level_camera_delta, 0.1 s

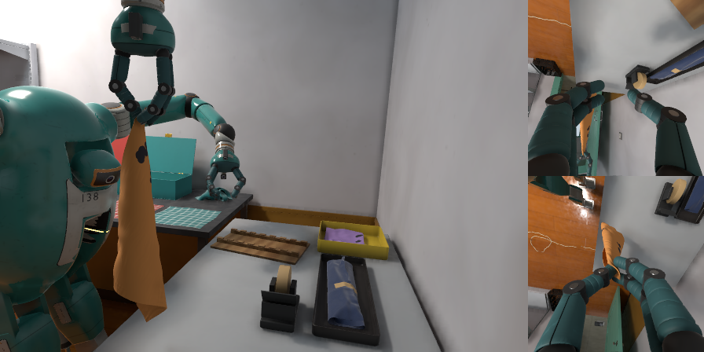R -183 1 526, 0 100 0, 100 0 7, 0, tips 0 -7 146, 12 5 148, -12 0 146. L -101 217 961, 12 68 -72, 99 -2 14, 32, tips 0 25 146, 12 -24 147, -12 -24 147. Base. Camera 420, 1 17 99, 100 -5 0

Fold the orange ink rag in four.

R506497521500519500501t500517491i500484493m500492496 L490500493494497499501t500500500i500500500m500500500 B500500500
